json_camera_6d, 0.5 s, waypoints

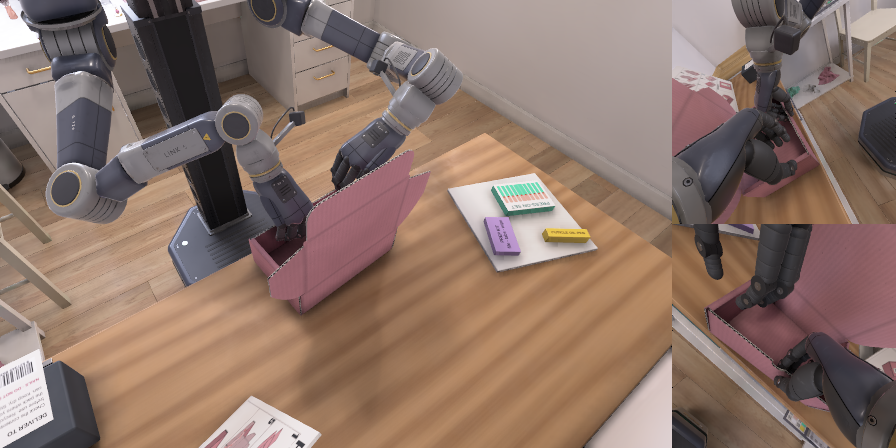R -83 4 764, -11 52 85, 72 63 -29, 0, tips 15 38 124, 21 50 125, 5 50 124, -13 47 121, -28 50 109. L 30 -88 756, -16 57 81, 80 -40 44, 30, tips 15 -24 124, 21 -69 125, 4 -70 125, -12 -70 122, -28 -72 109. Base. Camera 639, 2 -63 -77
{"right": {"position": [-0.083, 0.004, 0.764], "rotation": [0.683, -0.579, 0.446, 0.722, 0.627, -0.291], "gripper": 0.000, "thumb": [0.015, 0.038, 0.124], "index": [0.021, 0.050, 0.125], "middle": [0.005, 0.050, 0.124], "ring": [-0.013, 0.047, 0.121], "little": [-0.028, 0.050, 0.109]}, "left": {"position": [0.030, -0.088, 0.756], "rotation": [-0.577, -0.716, 0.392, 0.801, -0.403, 0.443], "gripper": 0.030, "thumb": [0.015, -0.024, 0.124], "index": [0.021, -0.069, 0.125], "middle": [0.004, -0.070, 0.125], "ring": [-0.012, -0.070, 0.122], "little": [-0.028, -0.072, 0.109]}, "base": [0.000, 0.000, 0.000]}

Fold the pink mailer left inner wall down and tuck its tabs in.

{"right": {"position": [-0.060, 0.035, 0.736], "rotation": [0.688, -0.560, 0.462, 0.723, 0.587, -0.364], "gripper": 0.000, "thumb": [0.016, 0.070, 0.108], "index": [0.018, 0.027, 0.111], "middle": [0.005, 0.049, 0.123], "ring": [-0.012, 0.043, 0.119], "little": [-0.028, 0.050, 0.109]}, "left": {"position": [0.030, -0.087, 0.757], "rotation": [-0.577, -0.717, 0.391, 0.801, -0.403, 0.443], "gripper": 0.030, "thumb": [0.015, -0.024, 0.124], "index": [0.021, -0.069, 0.125], "middle": [0.004, -0.070, 0.125], "ring": [-0.013, -0.070, 0.122], "little": [-0.028, -0.072, 0.109]}, "base": [0.000, 0.000, 0.000]}
